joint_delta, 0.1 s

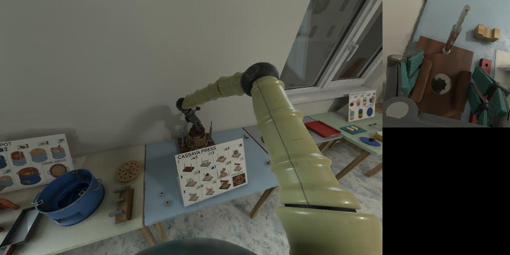R joints 114 12 38 76 104 77 134, 904 -185 207, 7 -52 -85, -99 -12 0, 81. Torso joints 655. Base. Camera 136 -13 779, 79 -11 -60, -14 -99 0

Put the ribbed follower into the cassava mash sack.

R499498501500500500502490 B500500500
